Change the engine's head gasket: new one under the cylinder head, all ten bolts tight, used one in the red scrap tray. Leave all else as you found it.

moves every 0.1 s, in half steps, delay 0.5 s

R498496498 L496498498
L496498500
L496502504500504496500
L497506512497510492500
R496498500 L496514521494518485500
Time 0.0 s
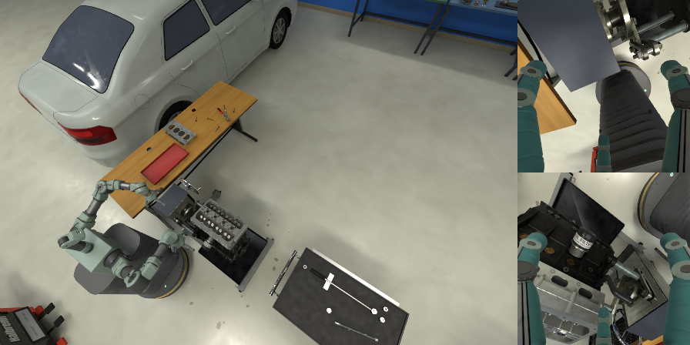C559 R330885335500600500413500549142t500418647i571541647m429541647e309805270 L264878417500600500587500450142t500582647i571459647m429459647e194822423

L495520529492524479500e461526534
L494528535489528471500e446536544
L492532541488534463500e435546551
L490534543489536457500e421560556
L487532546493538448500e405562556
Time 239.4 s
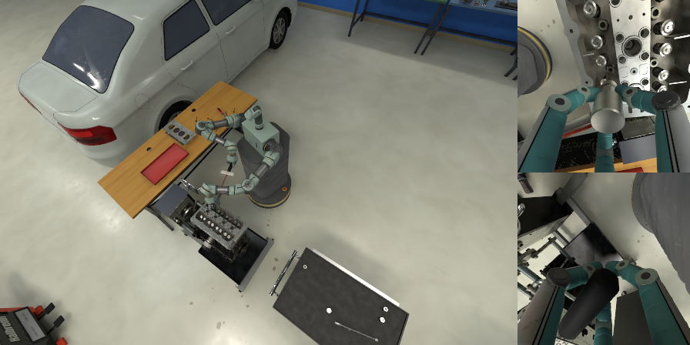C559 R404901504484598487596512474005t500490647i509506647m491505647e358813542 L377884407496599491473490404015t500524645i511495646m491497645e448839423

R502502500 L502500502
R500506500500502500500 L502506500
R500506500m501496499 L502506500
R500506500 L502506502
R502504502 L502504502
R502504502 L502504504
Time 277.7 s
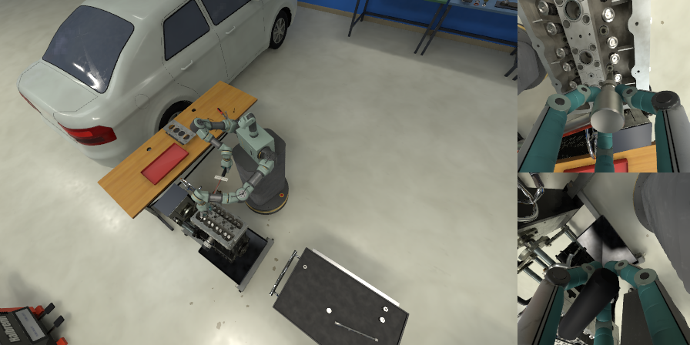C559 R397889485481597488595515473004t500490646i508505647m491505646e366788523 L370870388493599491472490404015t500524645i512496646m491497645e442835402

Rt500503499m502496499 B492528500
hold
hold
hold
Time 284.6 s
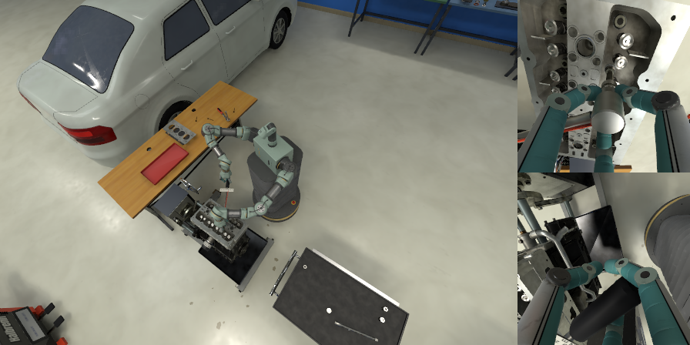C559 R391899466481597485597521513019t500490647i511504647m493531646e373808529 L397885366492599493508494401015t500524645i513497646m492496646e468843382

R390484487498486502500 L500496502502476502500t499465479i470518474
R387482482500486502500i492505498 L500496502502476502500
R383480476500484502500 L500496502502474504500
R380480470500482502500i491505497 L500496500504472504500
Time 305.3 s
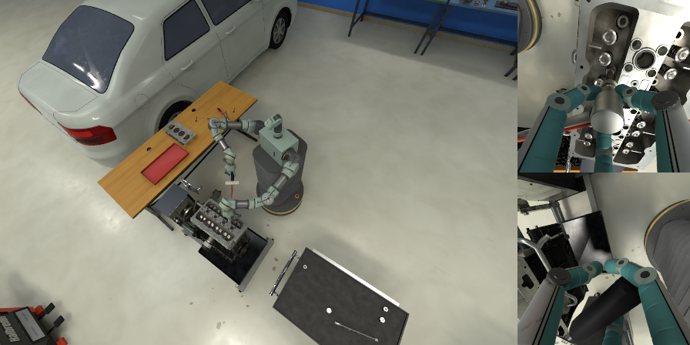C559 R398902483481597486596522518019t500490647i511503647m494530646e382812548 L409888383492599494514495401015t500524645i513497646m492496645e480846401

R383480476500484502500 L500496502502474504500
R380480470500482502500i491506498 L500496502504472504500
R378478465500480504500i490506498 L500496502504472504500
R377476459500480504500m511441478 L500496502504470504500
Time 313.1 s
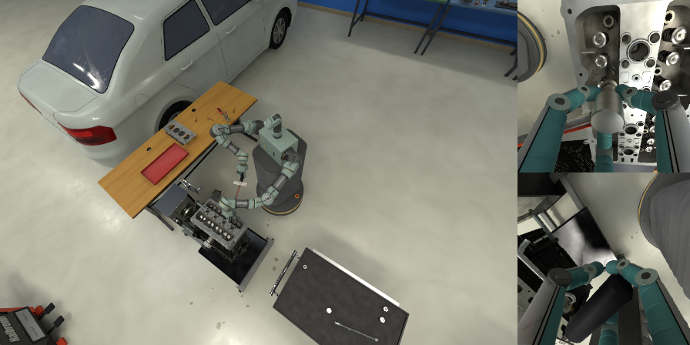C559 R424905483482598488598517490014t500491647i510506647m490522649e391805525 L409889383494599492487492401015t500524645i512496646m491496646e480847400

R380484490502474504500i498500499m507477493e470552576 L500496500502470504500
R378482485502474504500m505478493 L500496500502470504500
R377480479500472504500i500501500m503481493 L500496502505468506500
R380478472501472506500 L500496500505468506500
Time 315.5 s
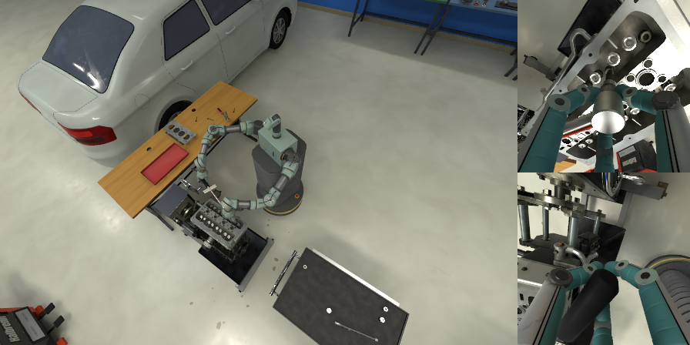C559 R346894464483597481576525560003t500491647i508505646m491504647e379825542 L408888383486599491560501420015t500524645i511495646m491497645e485845397

R573474547500522496500t500502499 L509462509498522496500
R582478550498524496500t500502499e510458537 L509462509498524496500
R594486551498528496500t500501499e512458535 L507468507498528496500
R604492549497530494500t500501499m500497499 L507476505498530496500
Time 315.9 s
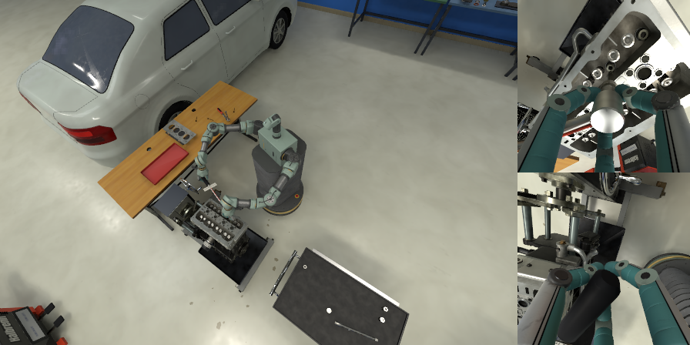C559 R349889466483597481577526558002t500492645i508505646m492505647e379821545 L409883384486599491558501419015t500524645i511495646m491497645e485842397

R615502546497534494500 L507484505498534496500
R623508541497534494500t500501500 L506490503497536494500
R629512537497536494500 L506494503495536494500
R632512530497536492500t500501500m500497500 L506494503495536494500
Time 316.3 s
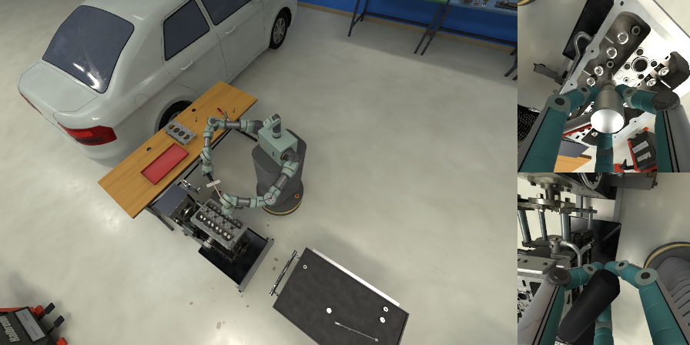C559 R360886474482597482584525548002t500492645i508505646m492505646e380815554 L410877385487599492548499412015t500524645i511495646m491497645e485839397

R633512522497538492500t500501500 L506494503496536496500
R636510516497538492500m499497500 L506494503498536496500
R638508508495538494500 L506496501497536494500
R637508502495538494500 L506496503497538494500
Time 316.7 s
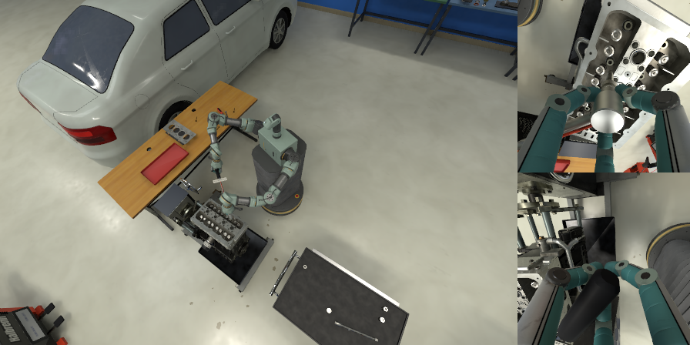C559 R381887482481597484593523528003t500490646i508505646m492505646e384806558 L410874385488599493527496404015t500524645i511495646m491497645e484838398

R636508494495538494500 L506496503495538494500
R630508488497536492500 L506494503496536496500
R607504487497530494500 L504494504496528496500t499465479i472522473m530524468
R579502488497522494500 L504494504498522496500
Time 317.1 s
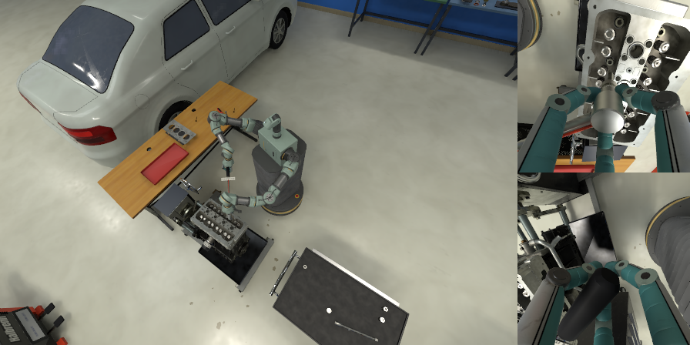C559 R401889486481597485597521509004t500490647i508505646m492505647e387800552 L411874385489599492509493401015t500524645i511495646m491497645e484839398

R553498492498516496500 L502494504498514498500
R538498496498510496500t500502499 L502492504500510498500
R522496500498506498500
hold
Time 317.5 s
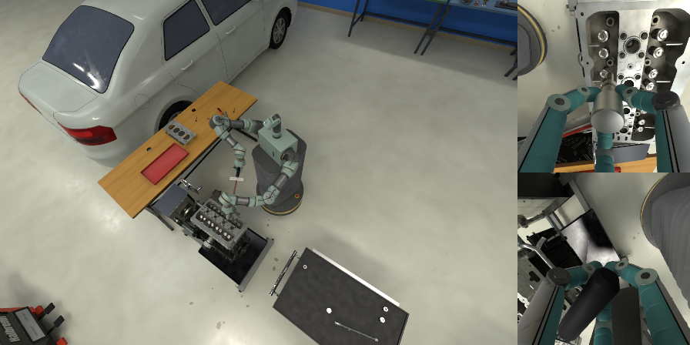C559 R424891485480597488598518487004t500489647i508505646m491505647e396792532 L411874385491599493486491401015t500524645i511495646m491497645e483840398

hold
L502494504
hold
Rm501497499 B500499500
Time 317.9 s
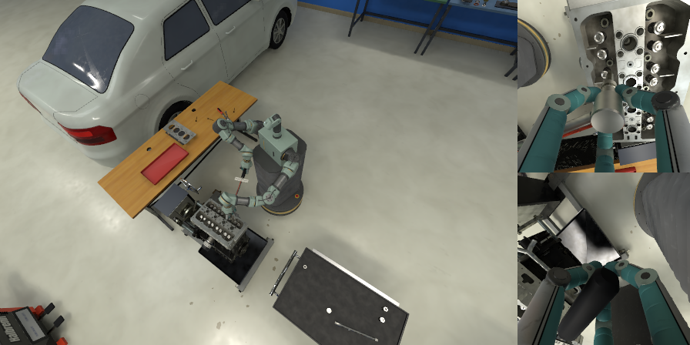C559 R436892483481598489596516476004t500489647i508505646m491505647e404789521 L411875385492599492476491403015t500524645i511495646m491497645e482840399

Rt500503499 B502490500
B506476500
B509461501
B511455501
R491498511t500502499 B510458501
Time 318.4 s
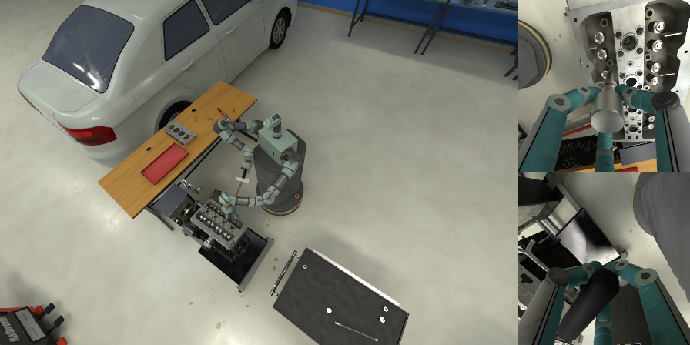C559 R437892483482598489596515475004t500490647i508505646m491505647e404789520 L411874385492599493475491404015t500524645i511495646m491497645e482840399

B507472500
hold
Rt500502499
hold
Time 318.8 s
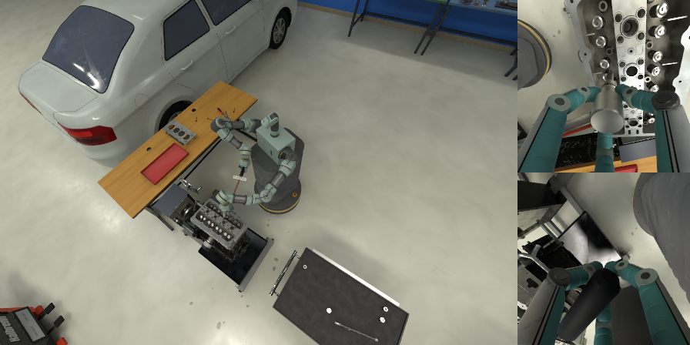C559 R430892489481598489596516476004t500490647i508505646m491505647e398789525 L404875391492599493475491404015t500524645i511495646m491497645e475840404

hold
hold
hold
hold
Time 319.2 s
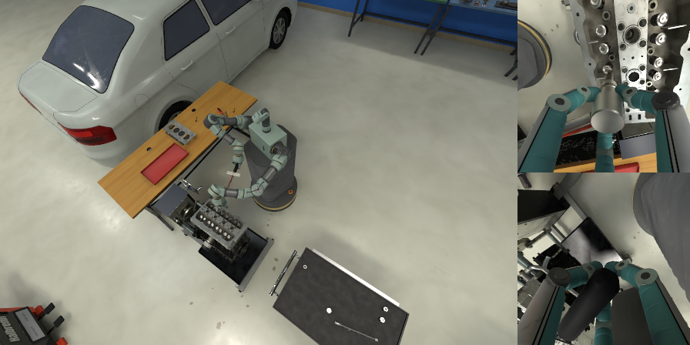C559 R419893497483598488596514475004t500490647i508505646m491505647e388789533 L394874399493599492475490404015t500524645i511495646m491497645e466840412

hold
hold
hold
hold
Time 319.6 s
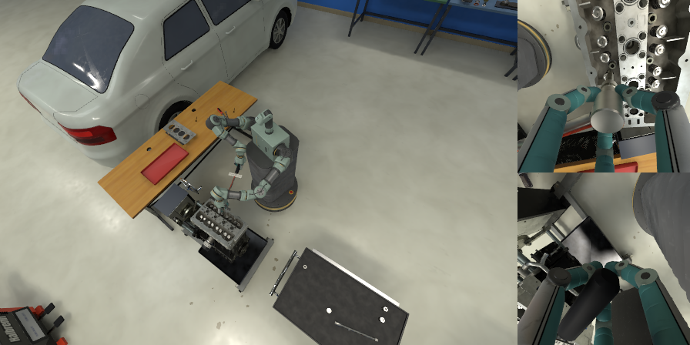C559 R421892495482598488596515476004t500490647i508505646m491505647e388789533 L396875398492599493475491404015t500524645i511495646m491497645e466840411

hold
R494514499500500496500 L492510501500500496500
R491528495499500494500 L488526497499502494500
R491538491 L487538493499502494500
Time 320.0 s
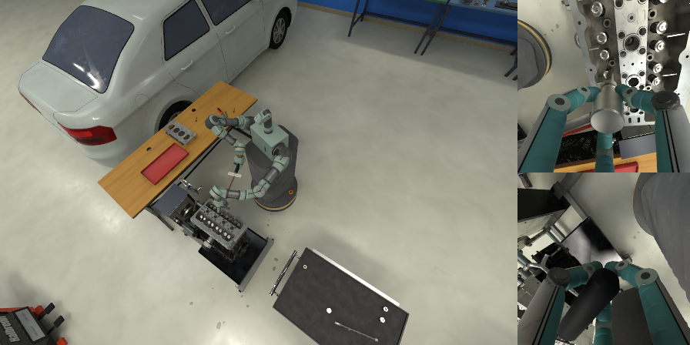C559 R421892495482598488596515476004t500490647i508505646m491505647e389789532 L396874398492599493475491404015t500524645i511495646m491497645e467840411

R493534493498502496500 L491536495
R498526496 L498528498
R502520500 L502516502
L502506504
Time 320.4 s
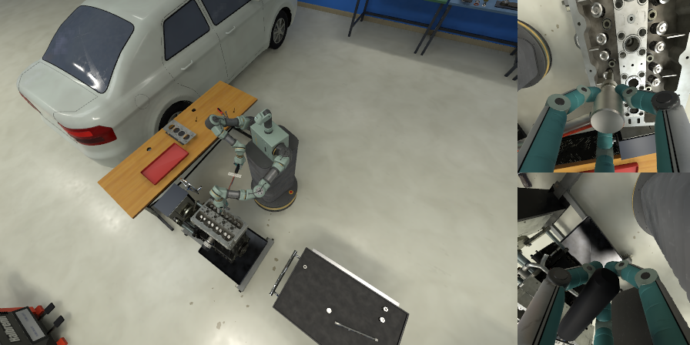C559 R421894495483598489596514476004t500490647i508505646m491505647e388789532 L395875397493599492475491404015t500524645i511495646m491497645e466840412

hold
hold
hold
hold
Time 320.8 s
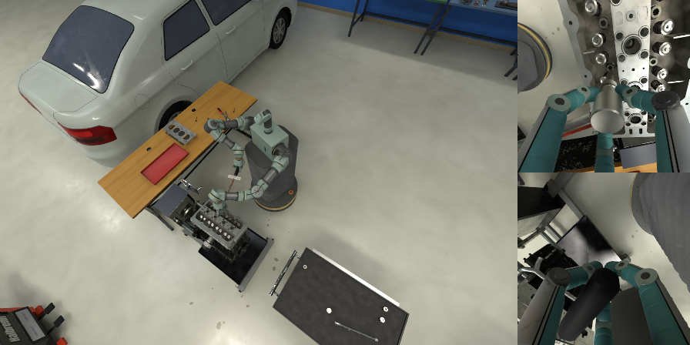C559 R420900493485598488596512475004t500490647i508505646m491505647e384797530 L393883396495600492474491404015t500524645i511495646m491497645e463844414

R502498502500500502500 L504498502
R504500502 L506502499
R504504500 L506504499t499465479i472523473m530523469
R504504500 L504504500
R502504500 L502504502
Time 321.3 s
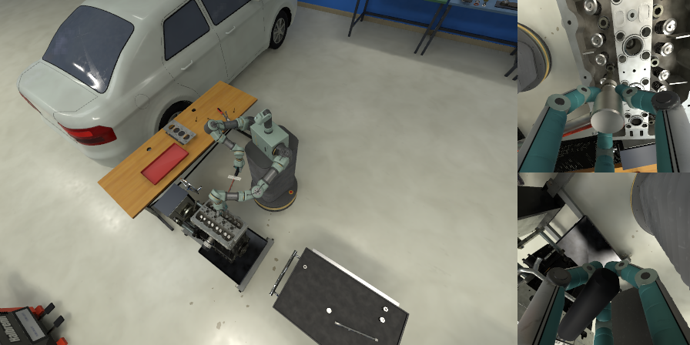C559 R420901493485598488596512475004t500490647i508505646m491505647e384798529 L393884396495600492474491404015t500524645i511495646m491497645e463845414

R500504502 L500504502
R500506502 L502504504
R500506502 L502504502
R500508502 L502506502
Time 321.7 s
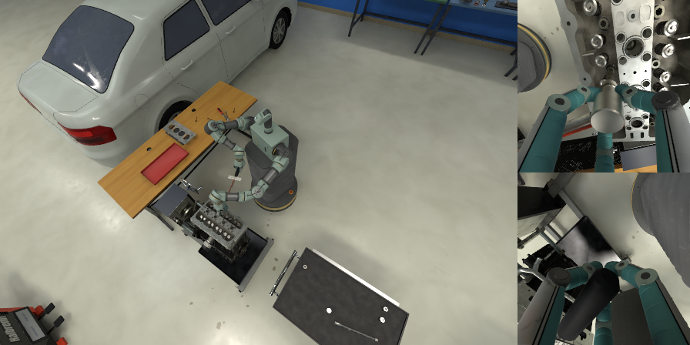C559 R420902493484598488596513475004t500490647i508505646m491505647e384799528 L394885395495600492474491404015t500524645i511495646m491497645e463846414

R500506500 L502506502
R500504502m501496498
hold
R500498504500500500500
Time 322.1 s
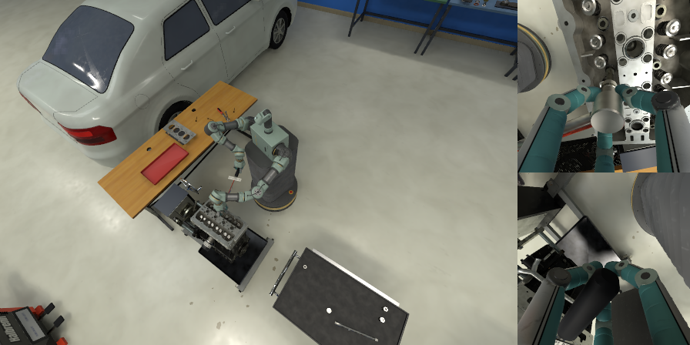C559 R420904492484598489596512475004t500490647i508505646m491505647e384800527 L393887395495600492474491404015t500524645i511495646m491497645e463847414

Rm500497499
hold
R498496502t500501499m499497500 L502496502500498500500
R481494508500496502500 L500496504500494500500
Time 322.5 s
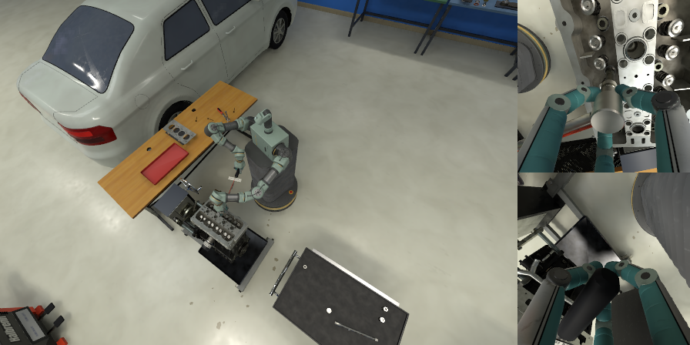C559 R419906492484598488596513475003t500490647i508505646m492505646e384802526 L393889395495600492474491404015t500524645i511495646m491497645e463848414

R461494512500490504500 L498496504498488500500
R447492516500486504500 L498496504496486500500
R443492514500486504500 L498496504494484503500
R443494514500488504500t500499501m501491499 L498496504494486503500
R445494512501490506500m502485498 L500496504494486505500
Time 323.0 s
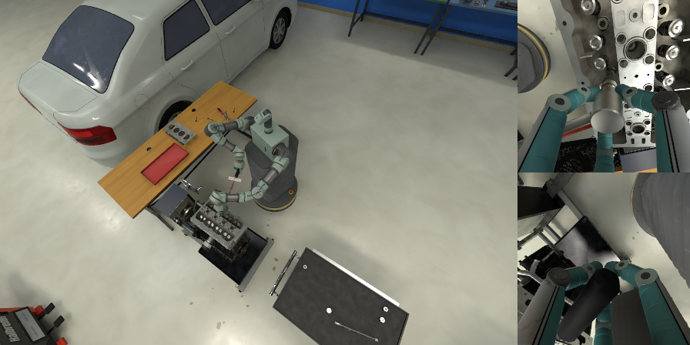C559 R419906492484598489596513476003t500490646i508505646m492505646e383802526 L393889395495600492474491404015t500524645i511495646m491497645e463848414

R447496512500492504500m503479497 L500496502496488502500
R449496511500494502500i500499500m505474495 L502494502498490502500
R447496510500496502500m507469494 L502494502500490500500
R445494510500498502500m509465492 L502494502500490500500t499465479i471521473m528525470
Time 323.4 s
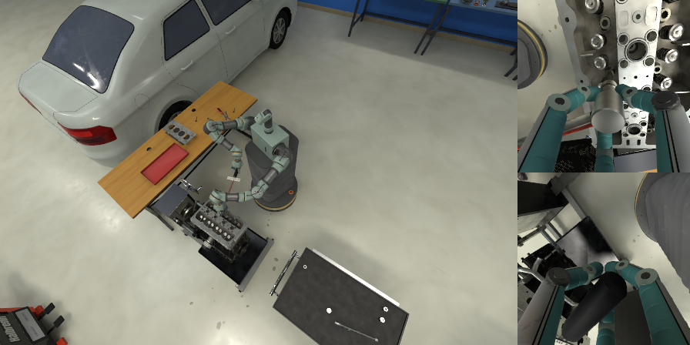C559 R413905494483598488598515484010t500491646i509505646m489517648e379802534 L393889395494599490483489402015t500524645i512496646m491497645e463848414

R443494510500498502500m511461491 L502494502500488500500
R439494510500498500500m512457489 L502496502498488500500
R437494511498498500500i498500500m513453487 L502496502498488500500
R435496511498500498500m514448485 L502496502498490500500
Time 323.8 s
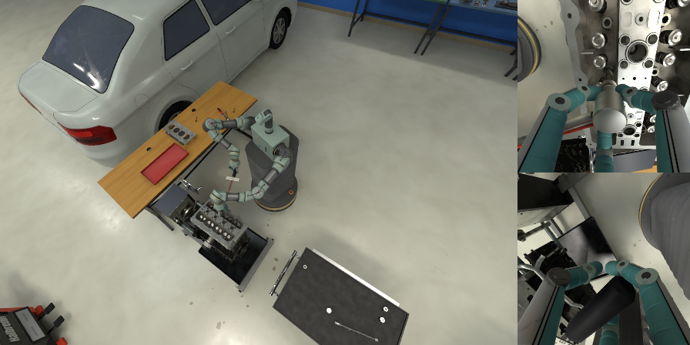C559 R408905494482598488598517491017t500490647i509506647m487526649e377803537 L392889395493599488488487402015t500524646i512497646m492496645e463848414

R433496511498500498500m515443484 L502496500500490500500
R431496511498500498500m516440481 L502496500500488500500
R431494509498500500500m517438479e474522555 L502494500500488500500t499465478i470519473m528526469
R433494509498500500500i498500499m518436476e472530555 L502496500500488500500
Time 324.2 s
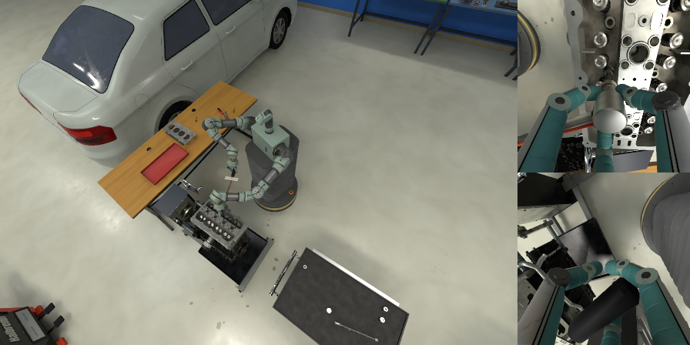C559 R403904495481597488598519499022t500490647i510505647m488533648e374803542 L392889395493599488494488401015t500524646i513497646m492496645e462848414

R433494509498500498500m517436476e470534557 L502496500500488500500
R433494509498500498500i497500499e472532557 L502496500500488500500
R431494509500498498500i496501499e477526553 L502496502500488500500
R430494507500498498500 L502496502500488500500
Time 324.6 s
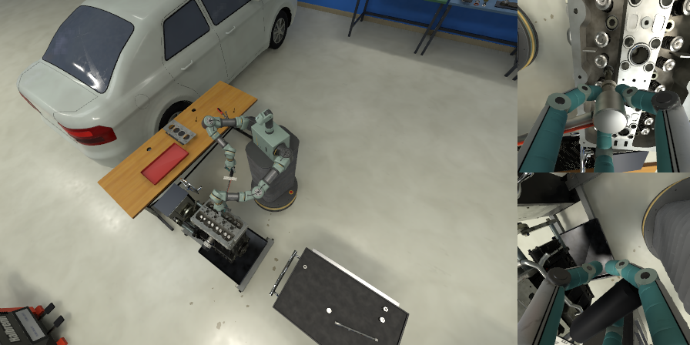C559 R399904495481597487598519503022t500490647i510505647m489534648e373804546 L392889395493599488498488401015t500524646i513497646m492496645e462848415

R428492505500498498500i495502499 L502496500500488502500
R426492506498496498500 L502496500500488502500i470518474m527527469
R420492504498494500500i495503498m515438476 L502496500500486502500
R416492503498494500500i494503498 L500496500500484500500
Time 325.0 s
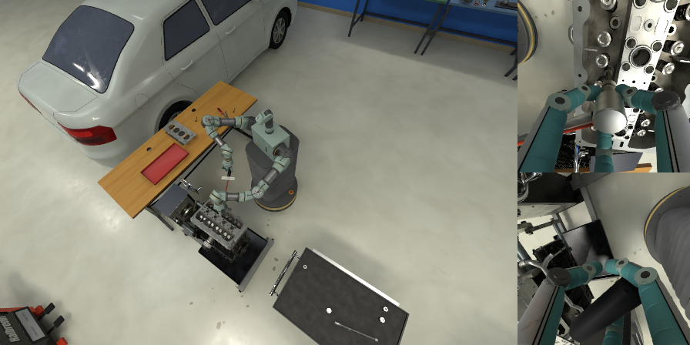C559 R393903495481597487598520507020t500490647i511504647m492532646e369807552 L392888395493599489503489401015t500524646i513497646m492496645e462847415

R409490499498492500500i494504498 L500496500500482500500
R405488498500490500500 L500496502500482502500
R399486492500488500500 L500496500500480502500
R394486489500488502500i494505499 L500496500502478502500
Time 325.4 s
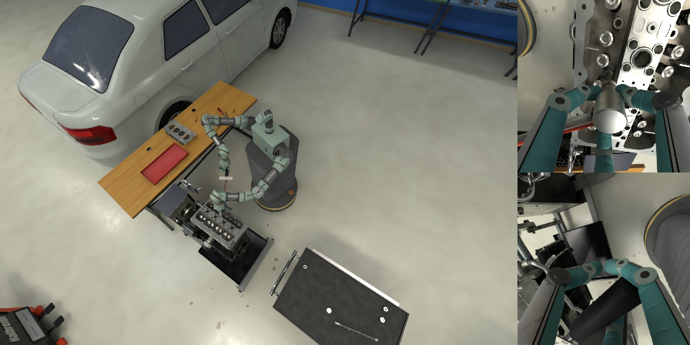C559 R386902495481597487597521514020t500490647i511503647m493531646e367810558 L392888395492599489510490401015t500524646i512497646m492496645e463848414

R392484485498486502500m514439477 L500494500502476502500
R387484482498486502500i493506499m513439477 L500496500502476502500
R383482476500484502500 L500496500500474504500
R380480470500482502500i492506499 L500496500502472504500
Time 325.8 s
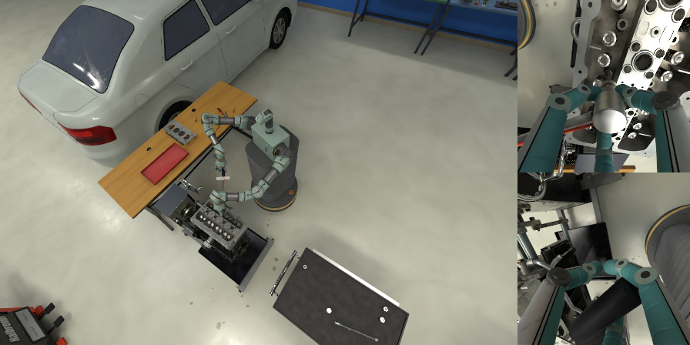C559 R377902494481597486595522523019t500490647i510503646m494530646e366813562 L392888395492599489519490402015t500524646i512497646m492496645e463847414

R378478465500480502500 L500496500502470504500
R377476459500480504500i490505498m511441478 L500494500502470504500
R376474451502478504500i489505497 L500496500502470504500
R380474446502476504500i489503496m510449479e502528438 L500496500502468504500
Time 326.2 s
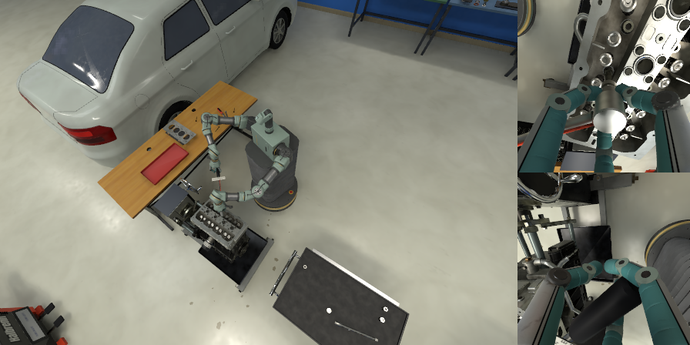C559 R364900491481597484591523535019t500490647i511504647m495529645e364816565 L391888395492599489531492405015t500524646i512497646m491496645e463847414

R392474445502478504500 L500496500502470504500
R408474449500482504500i498498499m509468481 L500494500502474504500
R429476459500488502500i503498501m508471483 L500496502502482502500
R446480467498492502500i506495502m507473484 L500496502502486502500
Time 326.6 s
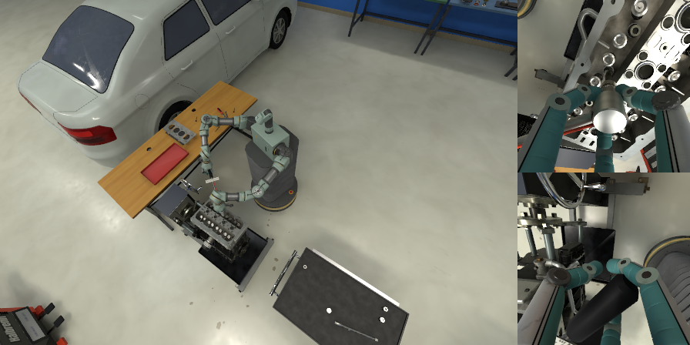C559 R350898486482597483585524547013t500490647i512507648m497520645e363820563 L391888394492599489544494411015t500524646i512496646m491496645e463846414

R464484480498498500500i505496501m506474485
Rt500505498m506477486
Rt500506498m505478488
Rt500507497m504479489
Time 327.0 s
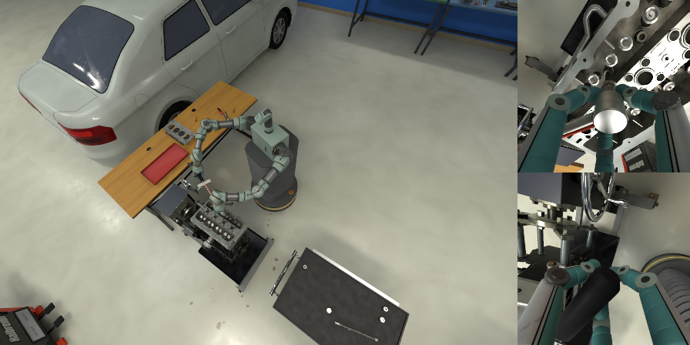C559 R333896477482597482576525561004t500486648i503510645m496497643e363825554 L391888394491599489559496420015t500524646i511496646m491497645e464846413

Rm502478489
R490488497m501479490 L502496502
R503488508500510498500t500507497m500480491 L504494504496506500500
R518490518498516498500t500507496m500481492 L507492507494510503500
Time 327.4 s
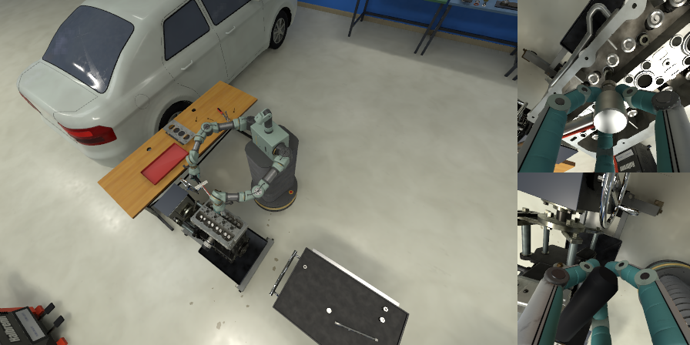C559 R328895473483597481572526565005t500485648i508505647m495496643e364827549 L391888394491599489564498423015t500524646i511496646m491497645e464845413

R520484520t500508496m499482493 L507486507494510503500
R514478515m499483494 L507480507
R505468508m499485495 L507472507
R503464506500506496500t500509496m498486496 L507468507
R513470513500508496500m497487497 L507470507498506500500
R531482523500512496500t500511495m497490498e503478514 L507478505498510498500
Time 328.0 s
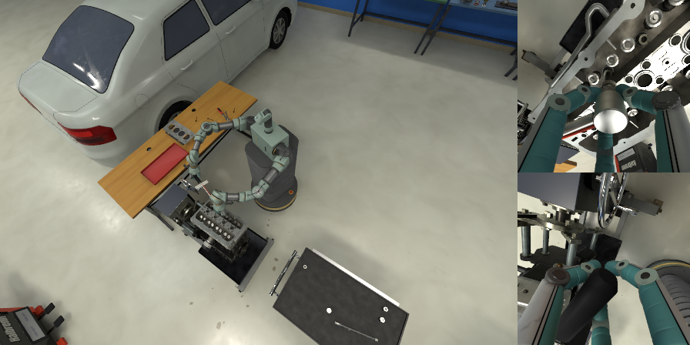C559 R329895475482597481573526563004t500487648i509505647m493497643e364826551 L391888394490599488562497422015t500524646i511496645m490497645e465846412

R550492533498516498500m497491498 L506486503498514498500
R558498538498520496500t500512495m497492499 L506490503498518496500
R571504541496524496500t500512494m496493499 L506494503498520496500
R577508544497526494500t500512494m496494500 L504496504498524496500
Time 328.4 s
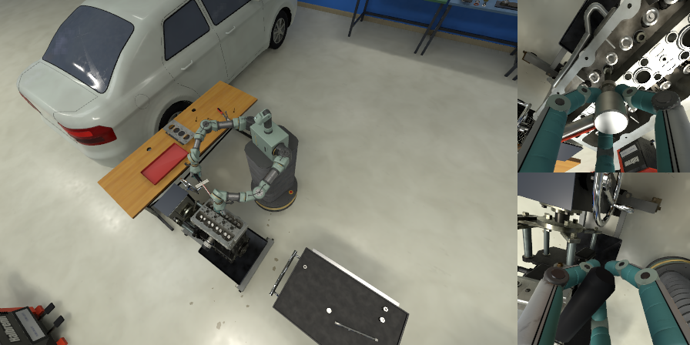C559 R330892476482597481575526560006t500486648i509505647m492495643e364824554 L392885395489599488560497420015t500524646i510495645m490497645e467845411

R589510545497528494500t500512494m496495500 L504496504498526496500t499464478i473520476m530526468
R599510546497532494500t500512494m496495500 L504494504496530496500
R613512544497534494500m496496500e509468511 L506494503496532496500
R623512541495538494500m497496500e512462501 L506494503495534494500
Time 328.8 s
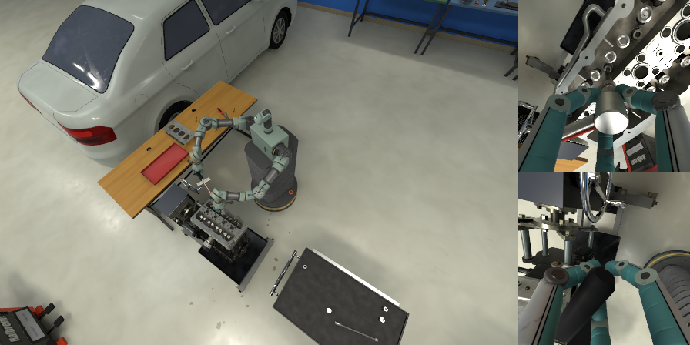C559 R337891481482597482580525555006t500487647i509505647m492496644e364819559 L392883395489599487554495416015t500524646i510495645m490498645e467843411

R629510537495538494500m498496500 L508494503497536494500
R632510530497538494500t500508497m499496500 L506494503495536494500
R633512524497538492500m500497500 L506496503495536494500
R636512516497538492500 L506496501495536494500
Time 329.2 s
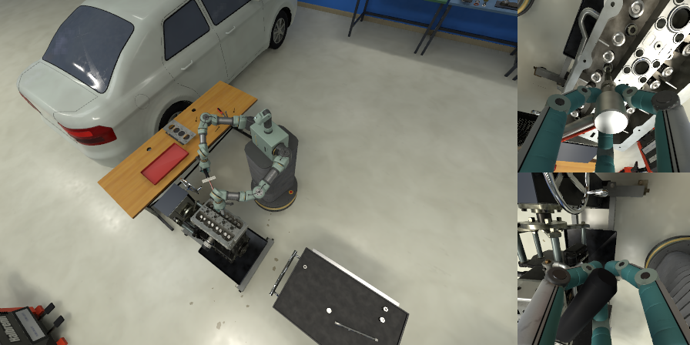C559 R351893488482597483588524541004t500490646i509505647m490499646e364815566 L392883395490599488541493409015t500524646i510495645m490498645e466844411

R636510508497540492500m501496499 L506494501495536494500
R637508502497538494500t500506498m502496499 L506494501495536494500
R636506494497538494500t500505498 L506492503495536494500
R634506490497538494500t500504498m502495498 L506494503495534494500
